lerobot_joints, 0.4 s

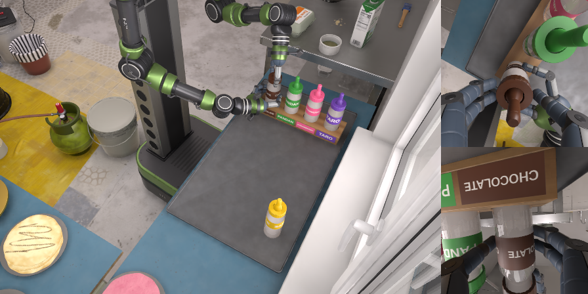R joints -21 -12 85 107 -24 149, 431 87 98, 10 97 -21, -100 10 0, 48, tips 0 -32 145, 12 33 146, -12 32 146. L joints -13 -6 123 26 -87 142, 430 93 176, -2 1 -100, 54 -84 -2, 52, tips 0 35 145, 12 -35 146, -12 -34 146. Torso joints 693. Base. Camera 892 -894 1137, -36 49 -79, 81 59 -1
{"right_j1.pos": -20.6, "right_j2.pos": -11.9, "right_j3.pos": 84.8, "right_j4.pos": 107.3, "right_j5.pos": -23.9, "right_j6.pos": 149.5, "right_grip.pos": 38, "right_thumb_x.pos": 0.0, "right_thumb_y.pos": -32.4, "right_thumb_z.pos": 144.5, "right_index_x.pos": 11.5, "right_index_y.pos": 33.2, "right_index_z.pos": 146.4, "right_middle_x.pos": -11.5, "right_middle_y.pos": 32.4, "right_middle_z.pos": 146.4, "left_j1.pos": -12.7, "left_j2.pos": -5.7, "left_j3.pos": 122.8, "left_j4.pos": 26.5, "left_j5.pos": -87.5, "left_j6.pos": 141.6, "left_grip.pos": 42, "left_thumb_x.pos": 0.0, "left_thumb_y.pos": 35.0, "left_thumb_z.pos": 144.7, "left_index_x.pos": 11.5, "left_index_y.pos": -34.8, "left_index_z.pos": 146.5, "left_middle_x.pos": -11.5, "left_middle_y.pos": -34.2, "left_middle_z.pos": 146.2, "t1.pos": 693.5, "forward.pos": 0.0, "left.pos": 0.0, "turn_left.pos": 0.0}

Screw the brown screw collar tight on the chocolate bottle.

{"right_j1.pos": -20.6, "right_j2.pos": -11.8, "right_j3.pos": 84.7, "right_j4.pos": 107.3, "right_j5.pos": -23.9, "right_j6.pos": 149.5, "right_grip.pos": 27, "right_thumb_x.pos": 0.0, "right_thumb_y.pos": -10.4, "right_thumb_z.pos": 138.0, "right_index_x.pos": 11.5, "right_index_y.pos": 13.6, "right_index_z.pos": 141.6, "right_middle_x.pos": -11.5, "right_middle_y.pos": 13.9, "right_middle_z.pos": 142.3, "left_j1.pos": -17.5, "left_j2.pos": -8.5, "left_j3.pos": 125.3, "left_j4.pos": 9.4, "left_j5.pos": -77.8, "left_j6.pos": 167.0, "left_grip.pos": 43, "left_thumb_x.pos": 0.0, "left_thumb_y.pos": 36.0, "left_thumb_z.pos": 144.7, "left_index_x.pos": 11.5, "left_index_y.pos": -35.5, "left_index_z.pos": 146.5, "left_middle_x.pos": -11.5, "left_middle_y.pos": -35.2, "left_middle_z.pos": 146.2, "t1.pos": 693.5, "forward.pos": 0.0, "left.pos": 0.2, "turn_left.pos": 0.0}
